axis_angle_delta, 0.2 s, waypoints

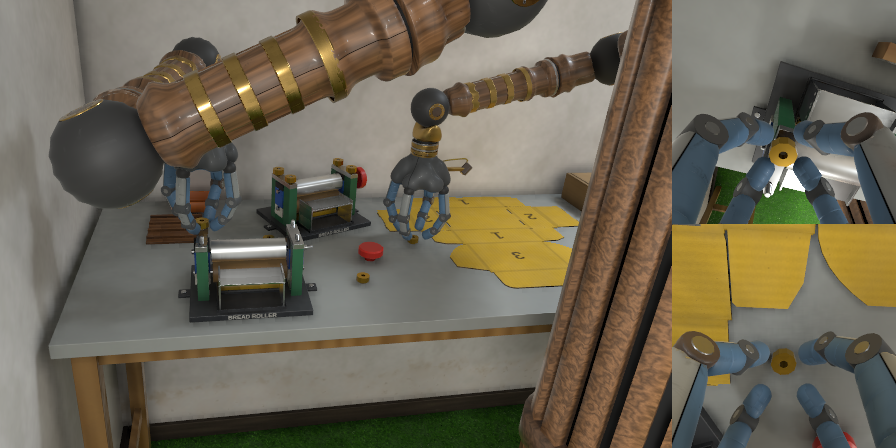R 572 7 38, 0 1 -100, -61 79 1, 45, tips 0 -32 179, 32 0 179, 0 32 179, -32 0 178. L 503 501 142, 0 0 -100, 79 -61 0, 34, tips 0 26 179, 26 0 178, 0 -27 179, -27 0 179. Base. Camera -489 649 594, 84 -35 -41, -36 -93 6

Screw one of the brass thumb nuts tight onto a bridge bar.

right position: 0.0 0.0 0.0; gripper: 4.5; thumb: 0.0 0.1 0.0; index: 0.1 0.0 0.0; middle: 0.0 0.0 0.0; ring: 0.0 0.0 0.0
left position: 0.0 0.0 0.0; rotation: 0.27 0.09 -0.96 0.4; gripper: 3.2; thumb: 0.0 -0.2 0.0; index: -0.2 0.0 0.0; middle: 0.0 0.3 0.0; ring: 0.3 0.0 0.1
base: 0.0 0.0 0.0
